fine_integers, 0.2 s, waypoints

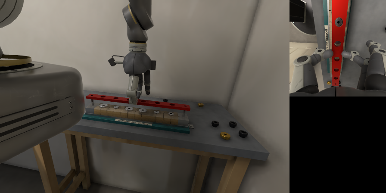R 424 -28 86, 2 1 -100, 95 30 2, 23, tips 0 -25 159, 30 95 176, 0 21 161, -30 107 171. Base. Camera 15 -262 268, 85 41 -33, 45 -89 5
42449,-2785,8553,18440,25251,315,2331,0,-2538,15900,3034,9475,17631,0,2123,16089,-3034,10747,17068,0,0,0

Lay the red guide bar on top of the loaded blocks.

42457,-2781,8358,18427,25241,320,831,0,-1190,15146,3034,9434,17649,0,75,14941,-3034,10774,17052,3,0,4
